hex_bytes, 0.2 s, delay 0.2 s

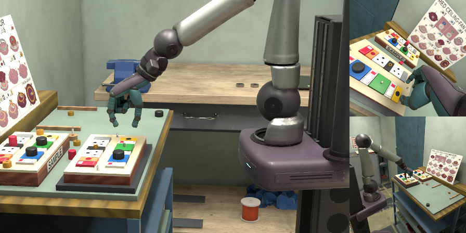R -130 440 1401, 0 100 0, -100 0 9, 21, tips 15 22 125, 16 72 125, 7 44 74, -10 40 66, -21 40 59. Base. Camera 547, 0 29 96, 100 0 0

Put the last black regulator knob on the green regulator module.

5B77B3800800800800C7D800800800800800800800800800800800800800800800800800800
